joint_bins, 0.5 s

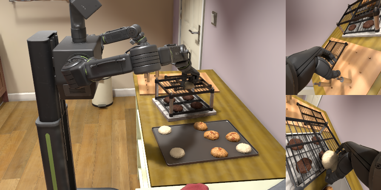R joints 112 30 -110 102 87 -46 33, 536 -15 1013, -1 -1 -100, 73 68 -1, 33, tips 12 8 93, 13 70 93, 5 37 55, -8 35 49, -18 34 45. L joints 125 110 -111 129 85 -69 7, 377 398 1004, 1 -1 -100, -97 25 -1, 26, tips 12 -20 104, 20 -59 105, 5 -58 106, -9 -33 55, -19 -34 49. Torso joints 690. Camera 319 -1362 1551, 0 92 -39, 100 -1 -1

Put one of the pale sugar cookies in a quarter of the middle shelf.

118 57 136 63 131 119 147 59 128 128 128 128 128 128 128 128 128 128 128 128 128 128 128 115 133 140 124 132 131 119 84 128 128 128 128 128 128 128 128 128 128 128 128 128 128 128 127
